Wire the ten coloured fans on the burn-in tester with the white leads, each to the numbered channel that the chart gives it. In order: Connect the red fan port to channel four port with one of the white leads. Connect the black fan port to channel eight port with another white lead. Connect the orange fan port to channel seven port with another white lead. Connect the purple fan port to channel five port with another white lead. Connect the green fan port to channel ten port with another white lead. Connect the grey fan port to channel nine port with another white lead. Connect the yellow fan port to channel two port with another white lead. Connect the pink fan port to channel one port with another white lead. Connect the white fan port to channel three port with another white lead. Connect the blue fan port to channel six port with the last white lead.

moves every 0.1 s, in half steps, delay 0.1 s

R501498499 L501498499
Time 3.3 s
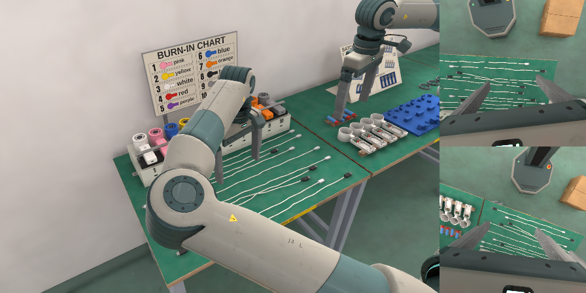C538 R589619440500600500424500435128e669567461 L503642404500600500424500435128e478587323

B503501498
B511502494
B521504487
B532506481
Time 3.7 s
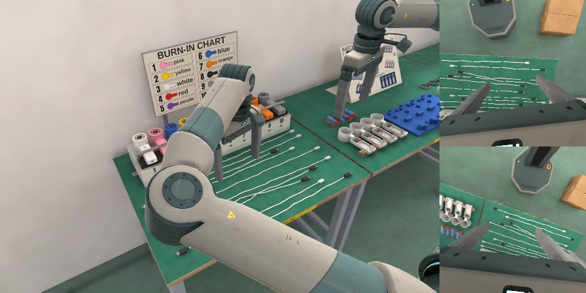C538 R589618441500600500424500435128e669567462 L502641406500600500424500435128e477587325

B541508476
R497500500 B547509472
B551509469
B552509469
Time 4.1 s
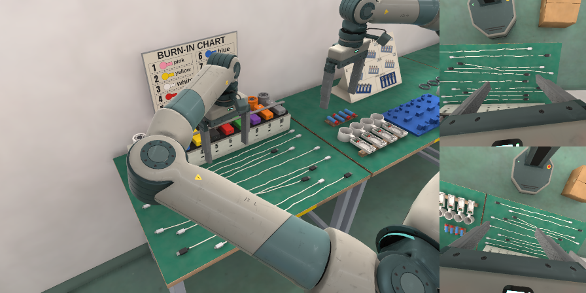C538 R583619456500600500419500441128e666567469 L494642428500600500419500441128e465587346

B551509470
B547509472
B541508475
B533506480
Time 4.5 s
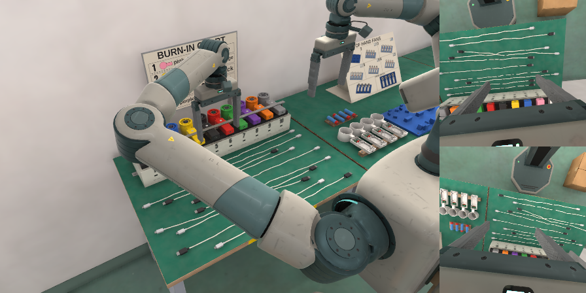C538 R579619473500600500414500448128e663567479 L488642452500600500414500448128e452586374

B523504486
B512503492
hold
hold
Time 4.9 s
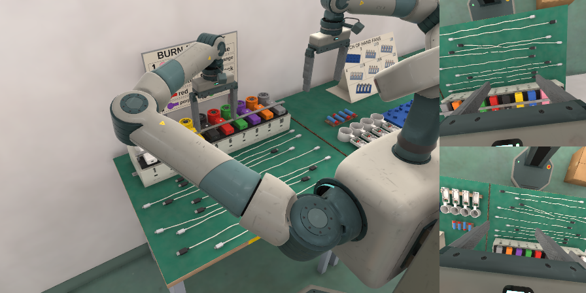C538 R578619480500600499413500452128e662567484 L487642463500600500413500452128e446586388

hold
hold
hold
hold
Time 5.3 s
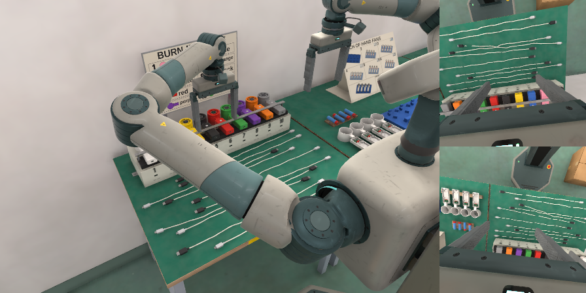C538 R578619479500600500413500451128e662567484 L487642462500600500413500451128e447586388

hold
hold
R502514510504504501491 L491504492504496501491
R500532528509510506475 L480514489509490506475
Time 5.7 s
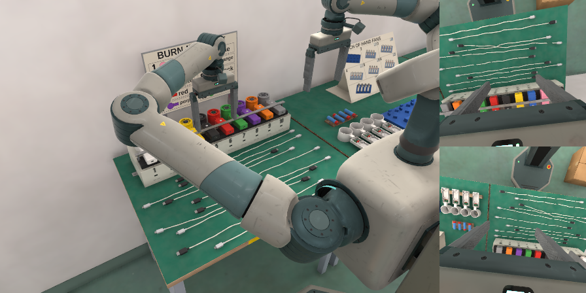C538 R578619480500600500412500452128e662567484 L487642462500600500413500451119e446587388

R499554547513516507500 L466524483514484508500
R499568561519522510481 L456530479517478511481
R500582572524526510500e519538515 L447536474520474514500
R501594582527528510481e519540515 L439540471521470515481
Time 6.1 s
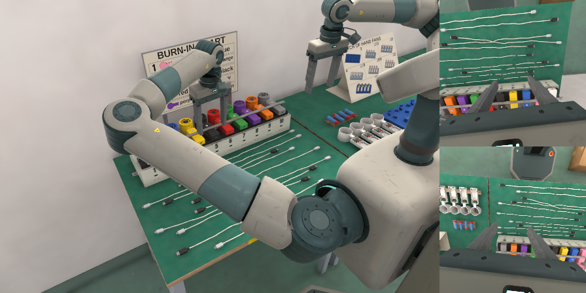C538 R578629489496600509408500461084e665572486 L481647459494599508418500442084e442589381

R498598588530530510500e512542517 L435542470523468517500
R498602591530530510483e506544520 L433544468523468519483
R498600591530530510500 L436544468521468521500
R500596586528528508488 L439540471520470520488
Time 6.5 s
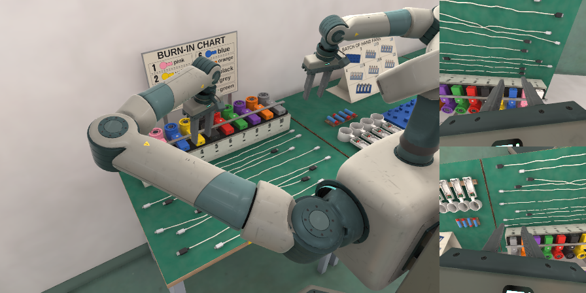C538 R578643501495597523403500475047e666577488 L471653455484597517428500431048e438591373

R501584576526526505500 L446536472517474520500
R499572564524522504494 L453530477514478517494
R499556550520518503500 L463524481512482514500
R500542537514514503500 L473518485507486510500
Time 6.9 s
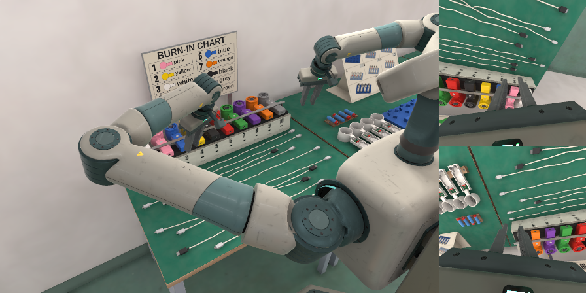C538 R577656513496593536401500489029e665584491 L463659452471593523439500421030e434594367

R500524523 L484510490504492507500
hold
L499500496501498501500
R501500499 L500498497
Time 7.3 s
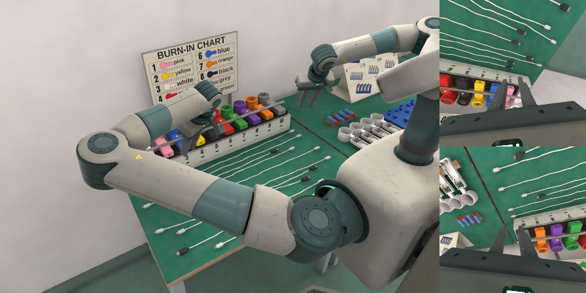C538 R577661517497592540400500493029e664587493 L460661450467591524442500418030e433596365

R501500499501500499500
hold
hold
hold
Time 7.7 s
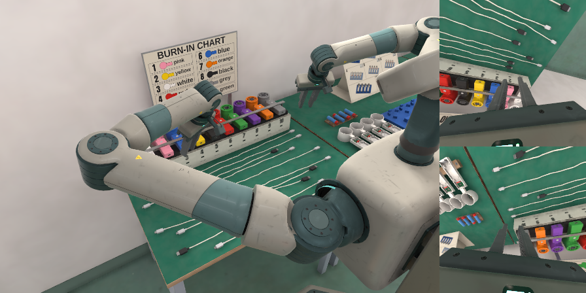C538 R577661517497591541400500493029e663587493 L460661450467591524443500418030e433596365

hold
R503496497 L503498497
L503496497
hold
R501496496
hold
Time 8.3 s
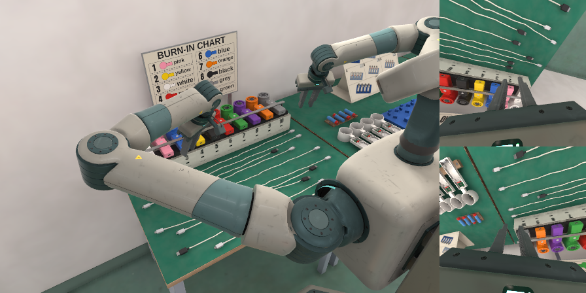C538 R578661517497591541400500493029e663587493 L460661450467591524443500418030e433596365

hold
hold
R500502503499508501500 L499502501499492499500
R500506508494514503500 L496506507496484496500
R499510516490524504500e480502506 L490510513494474492500e512498531
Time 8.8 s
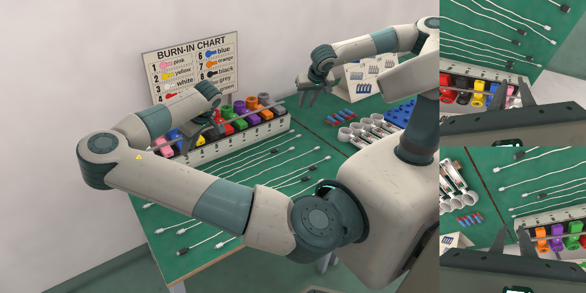C538 R577661517498591541400500495029e663586493 L460661450467591523444500417030e433596365

R497514520487532504497 L488514519494466489500
R496516524486538506500 L486516523494460486500
R495516526485542507500 L485518524494454486500
R496518527483546509500 L485518524494452483500
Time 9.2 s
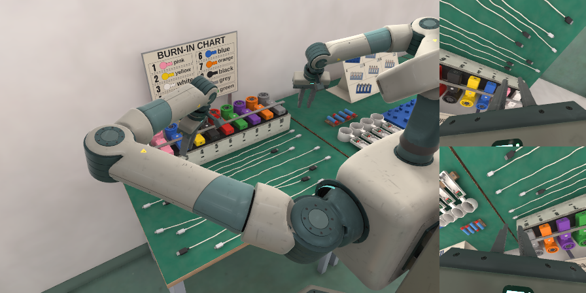C538 R577664521503594533401497515026e659587494 L458664454470595512463500407030e436596372

R496520527483546512500 L483518526496450485500
R498520528483546512500 L483518526497450483500
R496520530485546513500 L483520526498450482497
R496520530486546514497 L483520526501452482500
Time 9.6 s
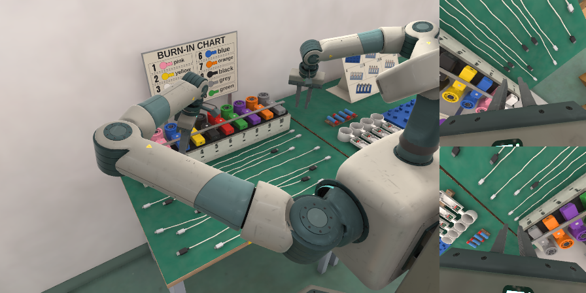C538 R576667526504597523408494540026e657591496 L455667458477597502490500401027e437598378

R495520528486548514500 L482520524501452482500
R495520528487548516500 L482520524503452483500
R495520528489548517500e493520507 L483520526503450483500
R496520530492546517500 L483520526504450482500
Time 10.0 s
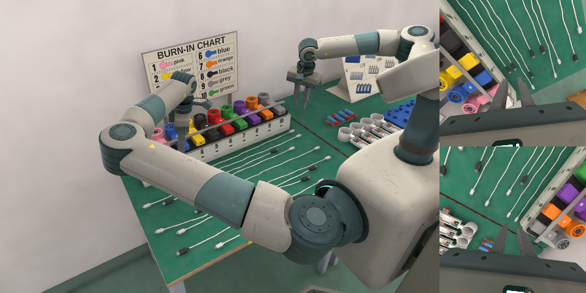C538 R575670530502599515420492560026e656594497 L452670462486599498513500401027e438601380

R495524528492546517497 L485520524505450483500
R495532528493542516500 L485526521507452484500
R493546527493538516500 L486536520507456484500
R493574524497526511500 L486566517506468489500e500536511
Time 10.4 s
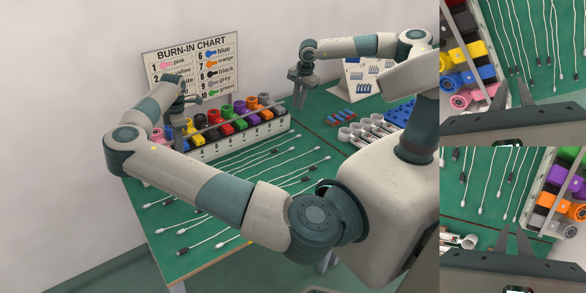C538 R574674535496599511438489578021e656597497 L450674466496600498539500408027e438605383

R493602521 L489600511
R495620517500506503500 L493622507
R496622516e478560512 L497628503
R499608513 L496616499
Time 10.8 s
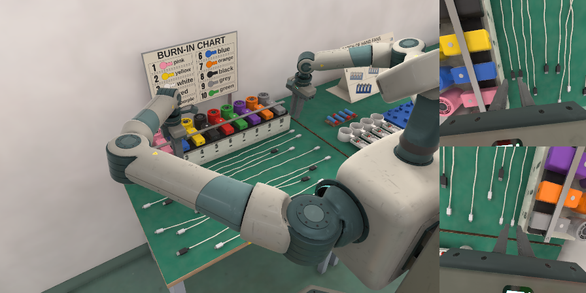C538 R573690539494599510446488583021e655605499 L448689468500600499549499413027e438611384

R502590510 L496598496
R504566507 L493570493
R506546506 L493548493
R507524504 L494526494
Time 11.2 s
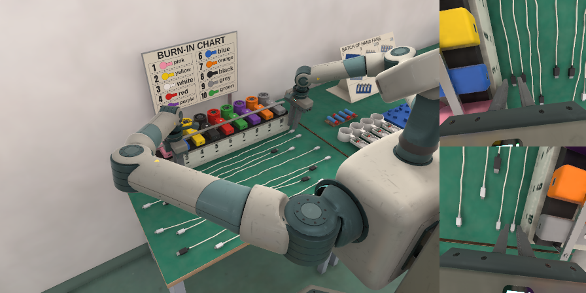C538 R573705541493599510446488583021e653613501 L447705468500600499549500413027e438621384

R504510501 L497512494
hold
hold
hold
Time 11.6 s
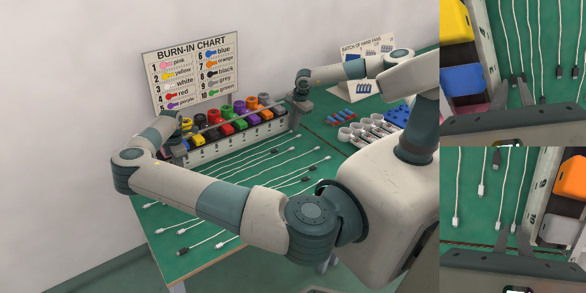C538 R573707541493599510446488583021e653614501 L446707467500600500549500413027e438622384

hold
R500504500500502500500 L500506500500496500500
R499510501500504500500 L500512500
R499516501500506500500 L500518500501496501500
R499520501 L501520499
R500520500 L501520499501498499500
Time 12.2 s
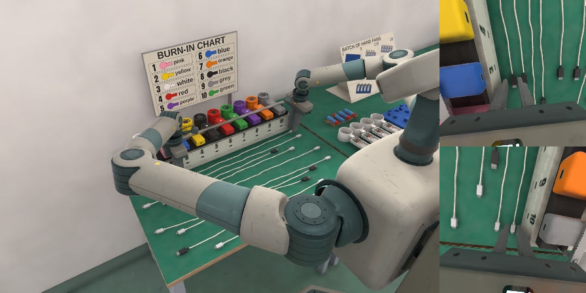C538 R573708541493599510448488584021e652615501 L446708468500600500550500413027e438623384

R500518497 L501516499
R503512494493500496500 L501510499
R504506493486500492500
R504502493486500492500
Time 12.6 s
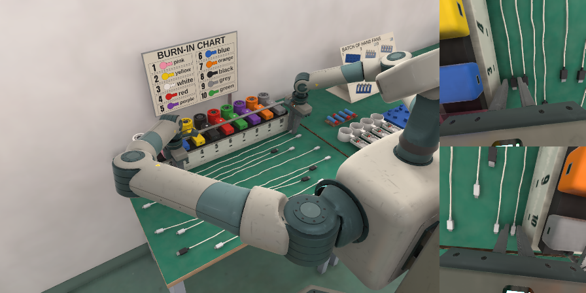C538 R573711541494599510448489585021e651617501 L446711468500600500551500414027e438624384

L500500497
hold
R501498496499500499479 L500498497501500501473
hold
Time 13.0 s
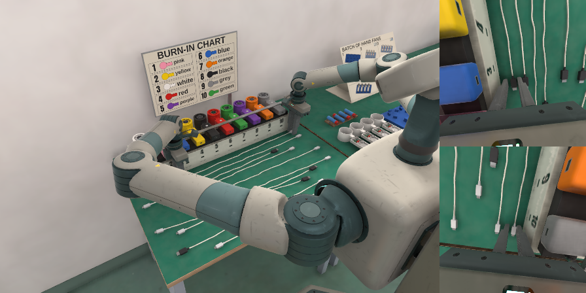C538 R574712541498600503448496585021e648618501 L446712468500600500551500414027e438625384

L501498499
hold
hold
hold
R500476494 L506476497
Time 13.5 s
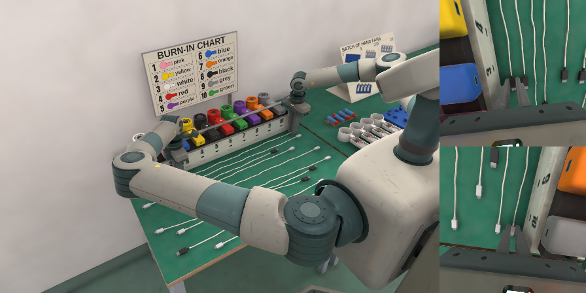C538 R574712541498600503448497585012e647618501 L446712468500600501551501414016e438625384

R501454487 L511454491
R502426472500496500500 L524426481500504500500
R506408453500490500500 L535408470499510499500
R499398435500486500500e525442491 L549394464499514499500e491444477
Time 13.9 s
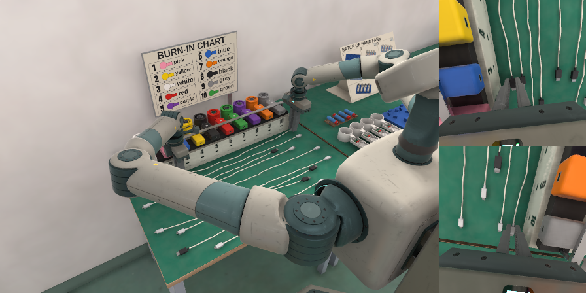C538 R574705538498600503447496585012e649615501 L448705466500600501550501413016e437622383

R491396427500482500500e517442491 L555388461499518499500
R484418437499482499500e500456494 L546408470499528499500
R481444454497484500500e491474497 L532436478499538499500
R481468471497486500500e483486500 L518462490499546499500
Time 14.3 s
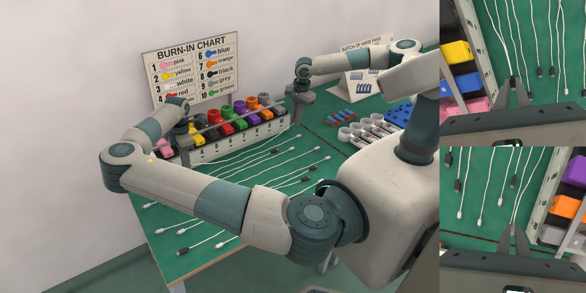C538 R572689527498600503439496579012e653605499 L456688461500600501537501407016e435612378

R483482480497486500500 L511476497499550499500
R483486483500486500500 L510480498500552500500
R483486483500486500500 L510480498500554500500
R481488485500486500500 L510480498500554500500
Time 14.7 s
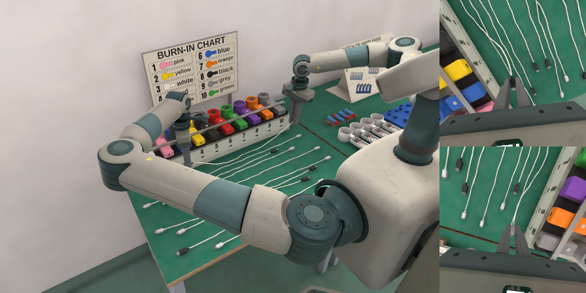C538 R569687525498600502434497575012e652604499 L457685461501600500514500401016e435611378

R480488483500486500500 L508480500500554500500
R479490485500484500500 L510482501500552500500
R477490483500484500500 L509482503500552500500
R476490485500482500500 L509482503500552500500
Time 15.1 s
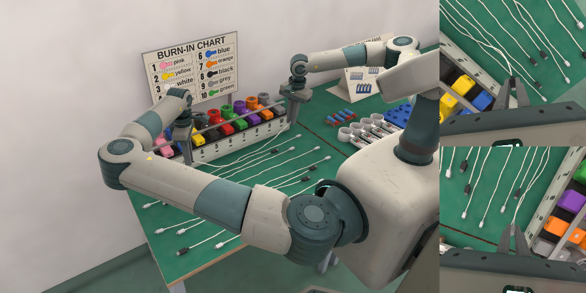C538 R566686523497600502428497569012e649603500 L459683461501600500485500401016e436610378

R471490483500482500500 L509480503500550500500
R457488478500472500500 L507486501500538500500
R440486470500462500500
R427484463500454500500 L501496499
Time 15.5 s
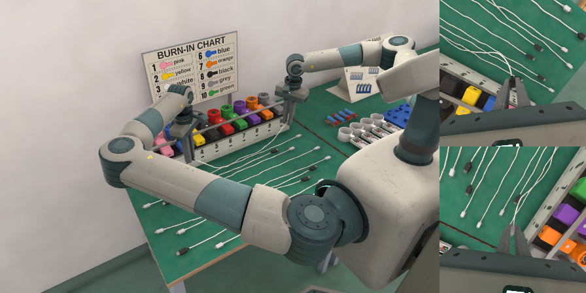C538 R561684520497600501420497560012e646602500 L460680461501600500461500408016e436610379

R420482459500448500500
R419482457500448500500e422492497
R419482457500446500500 Le503496506
R417480459500448500500
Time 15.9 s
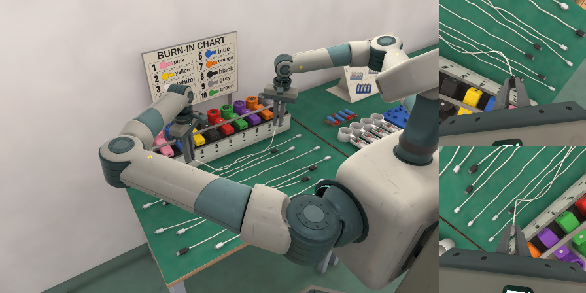C538 R548682514497600501407497537012e635602500 L460680461501600500459500409016e436610379

R417480459501446501500
R417480459501448501500
R419482457501448501500
R419482457500448500500
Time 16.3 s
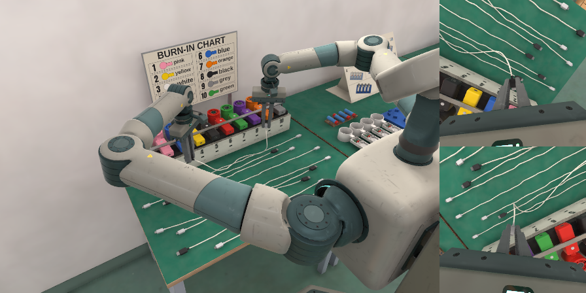C538 R534679507497600500400497505012e620600498 L460680461501600500459500409016e436609379

R419482457500446500500
R417482459500446500500
R422482460500448500500 L504496499500502500500
R433484466500458500500 L506494500500514500500
